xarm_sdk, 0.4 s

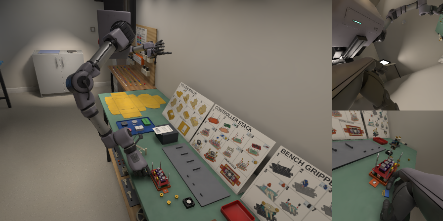R 120 -568 -1, 23 11 -97, 37 -93 -2, 14, tips 16 26 108, 23 67 109, 5 44 74, -11 40 66, -27 38 60. L 359 107 497, 74 -64 18, 66 65 -39, 96, tips 15 12 123, 26 -105 124, 5 -106 125, -16 -106 122, -40 -102 103. Base. Camera 7 -1305 727, 24 87 -44, 97 -23 7
right.set_servo_cartesian([120.2, -568.0, -0.9, -178.7, -14.8, 21.3])
right.set_gripper_position(125)
right.move_thumb(15.6, 26.0, 108.0)
right.move_index(22.7, 66.5, 109.3)
right.move_middle(5.0, 43.7, 74.0)
right.move_ring(-11.3, 40.3, 65.8)
right.move_little(-27.0, 37.5, 59.7)
left.set_servo_cartesian([358.5, 107.1, 497.1, -64.9, 64.5, -107.9])
left.set_gripper_position(850)
left.move_thumb(15.1, 12.0, 123.1)
left.move_index(25.9, -105.5, 124.4)
left.move_middle(5.0, -106.2, 125.3)
left.move_ring(-16.1, -106.3, 121.7)
left.move_little(-39.7, -102.1, 103.2)
base.move(0.0, 0.0, 0.0)

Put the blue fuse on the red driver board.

right.set_servo_cartesian([118.9, -566.0, -0.9, -178.3, -14.9, 23.2])
right.set_gripper_position(123)
right.move_thumb(15.5, 26.2, 108.0)
right.move_index(22.7, 65.8, 109.6)
right.move_middle(5.0, 43.7, 74.1)
right.move_ring(-11.4, 40.3, 65.9)
right.move_little(-27.0, 37.5, 60.0)
left.set_servo_cartesian([358.8, 107.3, 497.3, -64.9, 64.5, -107.9])
left.move_thumb(15.0, 12.0, 123.1)
left.move_index(25.9, -105.4, 124.4)
base.move(0.0, 0.1, 0.0)
